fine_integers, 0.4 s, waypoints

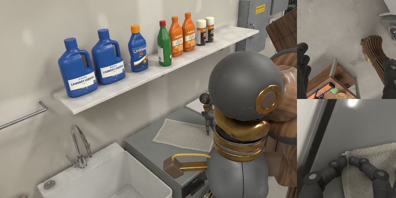R 273 -638 19, -29 10 -95, 31 95 0, 1, tips 0 -8 145, 23 95 135, 0 11 146, -23 95 136. L 425 602 761, 0 0 -100, 0 -100 0, 126, tips 0 76 145, 23 -74 147, 0 -74 147, -23 -74 147. Camera 492 857 1129, 14 -86 -50, -99 -10 -10
27336,-63828,1919,-4474,-27971,-760,73,0,-751,14483,2303,9515,13517,0,1092,14623,-2303,9460,13567,42474,60197,76117,31410,8,-4,12610,0,7575,14486,2303,-7409,14653,0,-7409,14652,-2303,-7409,14652

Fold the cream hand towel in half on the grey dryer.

27675,-62804,3686,-4472,-28086,-950,0,0,585,13794,2303,8367,14220,0,-1116,13584,-2303,8341,14251,42492,60131,76136,31415,8,-3,12610,0,7575,14486,2303,-7409,14653,0,-7409,14653,-2303,-7409,14652
